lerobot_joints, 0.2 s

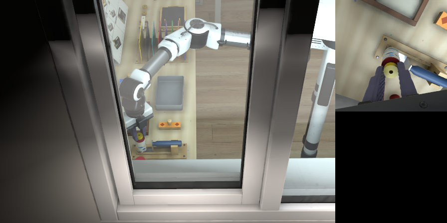R joints -5 99 -91 72 -80 91 112, 703 410 101, -1 0 -100, -58 -82 0, 23. Torso joints 553. Base. Camera 176 1437 1433, 25 -64 -73, -95 -31 -6
{"j1.pos": -5.0, "j2.pos": 99.1, "j3.pos": -91.4, "j4.pos": 72.1, "j5.pos": -80.3, "j6.pos": 91.5, "j7.pos": 112.3, "grip.pos": 21, "t1.pos": 552.9, "forward.pos": 0.0, "left.pos": 0.0, "turn_left.pos": 0.0}

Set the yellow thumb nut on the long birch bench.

{"j1.pos": -5.2, "j2.pos": 100.1, "j3.pos": -92.8, "j4.pos": 72.0, "j5.pos": -79.0, "j6.pos": 90.9, "j7.pos": 140.7, "grip.pos": 0, "t1.pos": 553.0, "forward.pos": -0.1, "left.pos": -0.3, "turn_left.pos": 0.0}
